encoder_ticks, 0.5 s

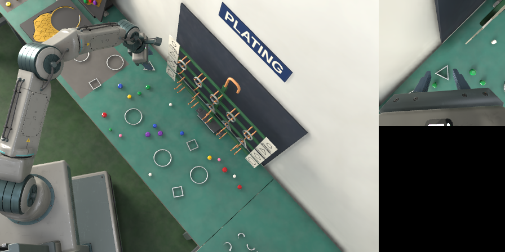R joints 21 64 -34 73 19 40 51, 532 -482 55, -6 -34 -94, -98 18 -1, 55. Torso joints 504. Base. Camera -181 -359 1485, 28 -15 -95, -21 -97 9
2292,2773,1664,2876,2262,2500,2631,55,504,0,0,2048

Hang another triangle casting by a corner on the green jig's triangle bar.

2289,2788,1657,2860,2261,2510,2650,55,504,0,0,2048
